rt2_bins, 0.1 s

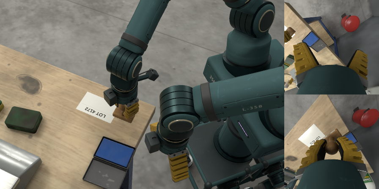R 544 -36 122, -1 0 -100, -28 96 0, 24. L 512 174 220, 0 0 -100, 0 100 0, 87. Camera 705 431 912, -23 -51 -83, -93 36 4

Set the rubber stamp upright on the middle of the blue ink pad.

0 138 142 126 129 128 129 255 128 128 128 128 128 128 1
